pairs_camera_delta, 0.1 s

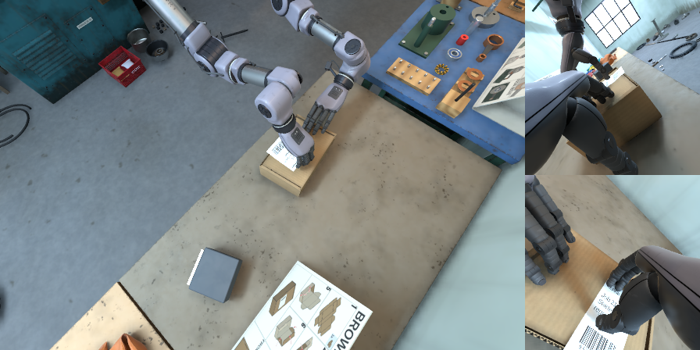R 111 -81 782, -5 29 96, 83 55 -12, 45, tips 15 14 125, 23 74 125, 5 76 125, -14 80 122, -35 80 110. L 187 -192 853, -20 63 75, 61 -52 60, 96, tips 15 12 123, 26 -105 124, 5 -106 125, -16 -106 122, -40 -102 103. Base. Camera 802, -5 -35 -93

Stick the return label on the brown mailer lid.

R: position x=+8 y=+16 z=+0 rotation rx=+0.2 ry=-0.3 rz=+0.1 grip=+10 thumb thumb_x=+0 thumb_y=+0 thumb_z=+0 index index_x=+1 index_y=+14 index_z=+1 middle middle_x=+0 middle_y=+6 middle_z=+2 ring ring_x=+0 ring_y=+0 ring_z=+0 | L: position x=-1 y=+0 z=+9 rotation rx=+2.0 ry=+0.5 rz=-0.6 grip=-7 thumb thumb_x=+0 thumb_y=+0 thumb_z=+1 index index_x=+0 index_y=+0 index_z=+0 middle middle_x=+0 middle_y=+13 middle_z=+2 ring ring_x=+0 ring_y=+0 ring_z=+0 little little_x=+0 little_y=+0 little_z=+1 | base forward=+0 left=+0 turn_left=+0.0
